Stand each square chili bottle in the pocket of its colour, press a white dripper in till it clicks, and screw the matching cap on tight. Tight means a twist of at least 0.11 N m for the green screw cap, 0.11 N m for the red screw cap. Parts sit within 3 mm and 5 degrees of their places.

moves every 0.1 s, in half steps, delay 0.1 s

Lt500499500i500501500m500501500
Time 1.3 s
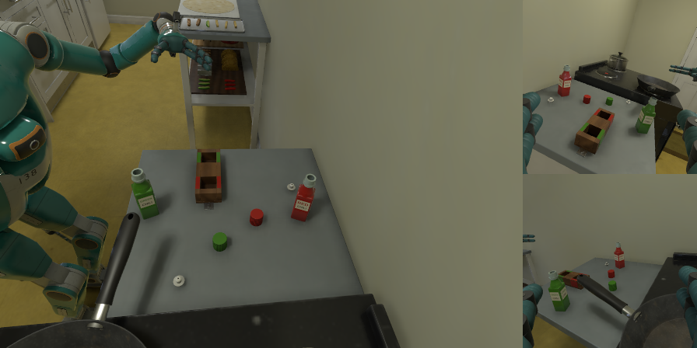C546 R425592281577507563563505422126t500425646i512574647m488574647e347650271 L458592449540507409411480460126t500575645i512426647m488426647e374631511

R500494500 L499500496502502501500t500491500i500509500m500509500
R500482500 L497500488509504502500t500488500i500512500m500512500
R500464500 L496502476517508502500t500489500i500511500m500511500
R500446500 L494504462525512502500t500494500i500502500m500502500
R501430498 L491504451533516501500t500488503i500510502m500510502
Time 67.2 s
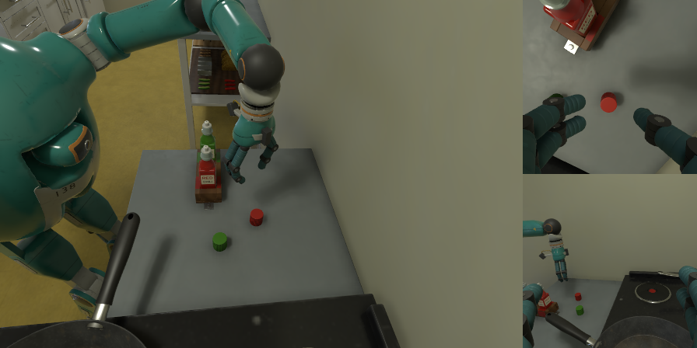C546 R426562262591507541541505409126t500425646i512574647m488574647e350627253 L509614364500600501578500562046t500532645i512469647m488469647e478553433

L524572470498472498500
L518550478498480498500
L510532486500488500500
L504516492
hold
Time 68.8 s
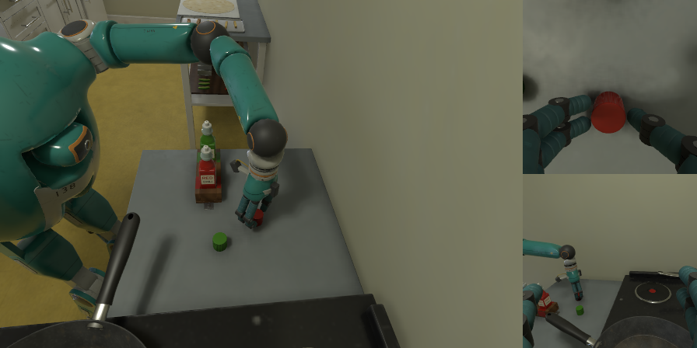C546 R426562262591507541541505409126t500425646i512574647m488574647e350628253 L514642357501600500564500577035t500526645i512474646m488474646e481569423

hold
Lt500496500i500505500m500505500
Lt500495500i500506500m500506500
Lt500495500i500506500m500506500
Lt500495500i500506500m500506500
Lt500495500i500506500m500506500
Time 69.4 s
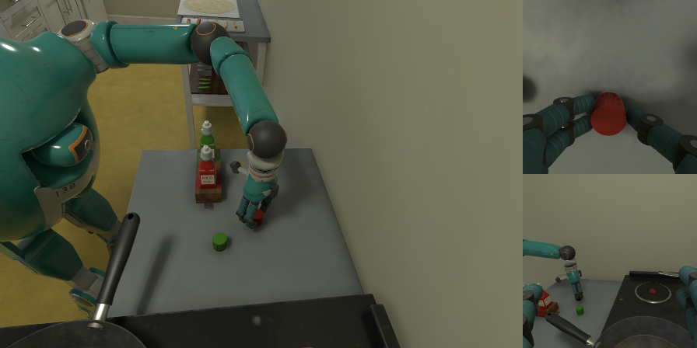C546 R426562262591507541541505409126t500425646i512574647m488574647e350628253 L514642357501600500564500577028t500523645i512478647m488478647e481569423

Lt500501500i500501500m500506500
Lt500495498i500505498m500504498
Lt500488496i500509497m500508497
L500500500t500485494i500510496m500508496
L500494500t500488496i500507497m500507497
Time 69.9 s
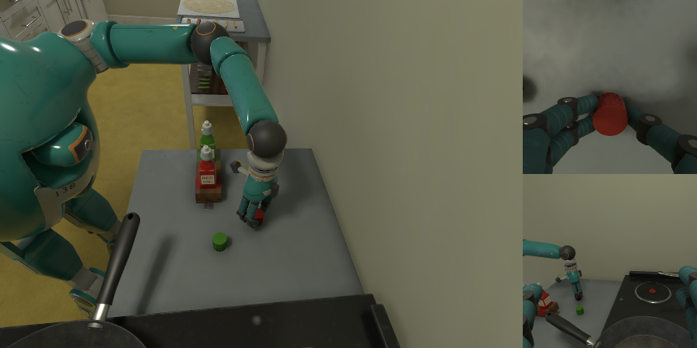C546 R426562262591507541541505409126t500425646i512574647m488574647e350628253 L514642357501600500564500577024t500522645i512481647m488481647e481569423

L498488500
L498478500i500508498
L496466502500498500500i500509497m500509497
L488450508500494500500e494464512
L478438516500490500500t500489496e492452522
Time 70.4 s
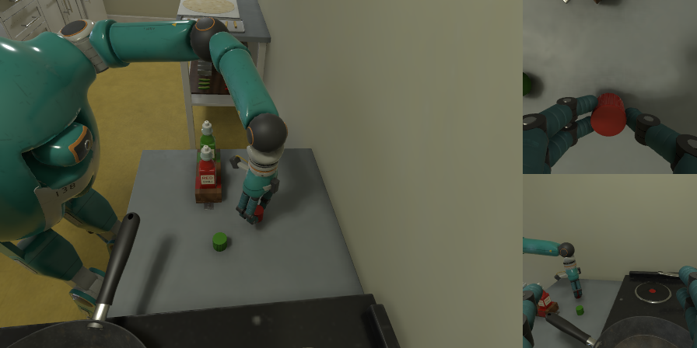C546 R426562262591507541541505409126t500425646i512574647m488574647e350628253 L513637357501600500564500577023t500521645i512481646m488480646e481567424

L470422522500484500500t500488496
L460418528500478502500
L456410530500476502500i500510497m500510497
L452412534502476500500t500487496
L446420538502476500500t500486495i500511497m500511497
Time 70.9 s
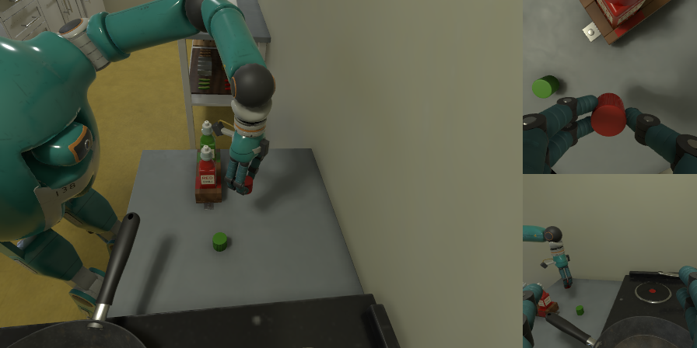C546 R426562262591507541541506409126t500425646i512574647m488574647e350628253 L504616363501600499550500586023t500521645i512481646m488481646e477552433

L440430542500476502500
L436444546500478502500t500486495i500512496
L436458546500480502500
L448474538500482500500
L462488526502486500500
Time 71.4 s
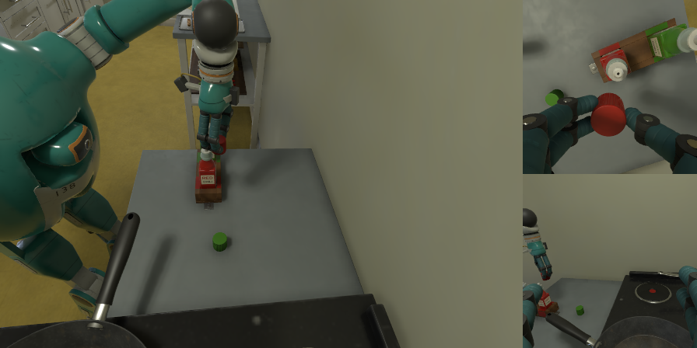C546 R426562262591507541541505409126t500425646i512574647m488574647e350628253 L488599375501600499531500595023t500521645i512481647m488481647e470541448

L478500514
L490506506500498502500
hold
hold
L500500500
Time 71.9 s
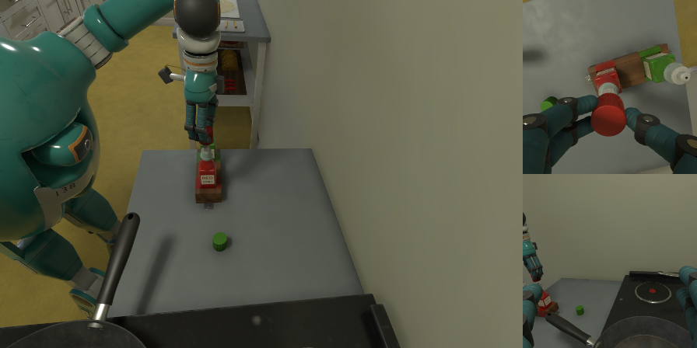C546 R426562262591507541541505409126t500425646i512574647m488574647e350628253 L482598379501600500524500597023t500521645i512481646m488481647e469539453

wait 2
L500504500
L500506500
L498508500
L498510498
L500510498
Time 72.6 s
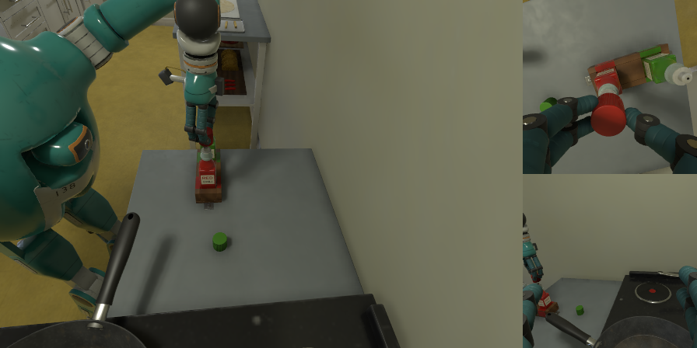C546 R426562262591507541541505409126t500425646i512574647m488574647e350628253 L482599379501600500524500597023t500521645i512481646m488481647e469539453

L500510498
L500510500
L500510500
L500510500
L500510500
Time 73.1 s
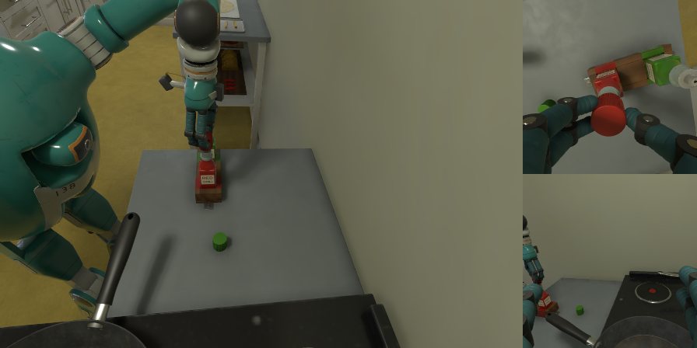C546 R426562262591507541541505409126t500425646i512574647m488574647e350628253 L482602379500600500524500597023t500521645i512481646m488481647e469540453

L500510500
L500512500
L500512500
L500510500
L500510500
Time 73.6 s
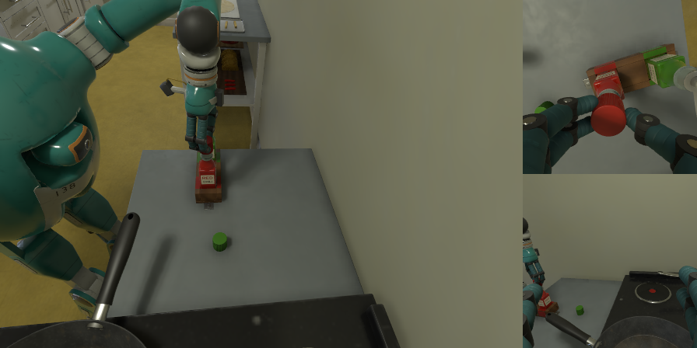C546 R426562262591507541541505409126t500425646i512574647m488574647e350628253 L482605379501600500524500597023t500521645i512481646m488481647e470542453

L500510500e498496500
L500510500
L500508500
L500510500
L500500500
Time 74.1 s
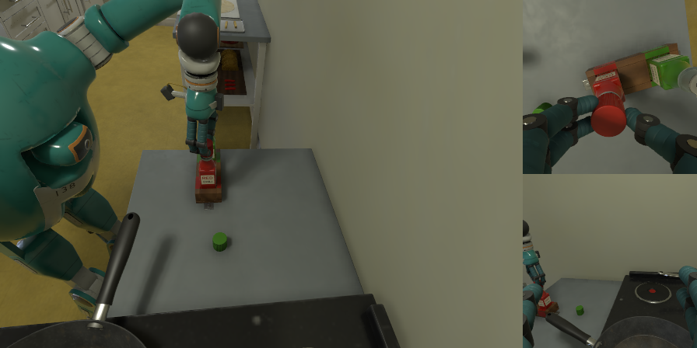C546 R426561262591507541541505409126t500425646i512574647m488574647e350627253 L482607379501600500524500597023t500521645i512481646m488481647e470541453

hold
hold
hold
hold
hold
L500502500500546500500
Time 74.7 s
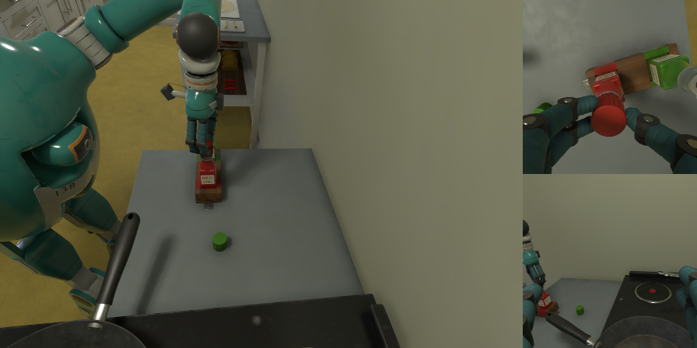C546 R426562262591507541541505409126t500425646i512574647m488574647e350628253 L482607379501600500524500597023t500521645i512481646m488481646e470541452

L500504500500590500500
L500504500500608500500
L500504500500610500500
L500504498500610500500e508516498
L500504498502610500500
